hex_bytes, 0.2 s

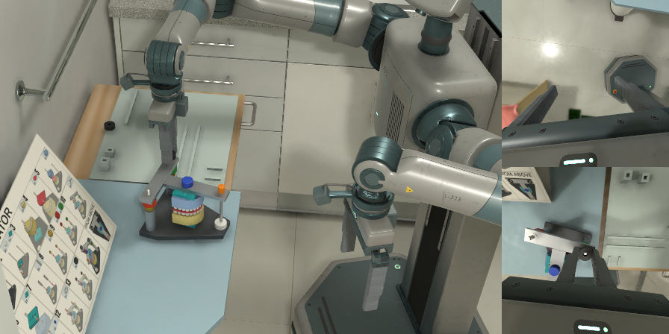R -153 1172 1406, 0 100 0, 19 0 98, 29. L 224 1066 953, 0 100 0, -19 0 98, 128. Base. Camera 1319, 2 65 76, 100 -3 0

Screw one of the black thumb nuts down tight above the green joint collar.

8007FF804800800800FE8800800800800800800000800800800
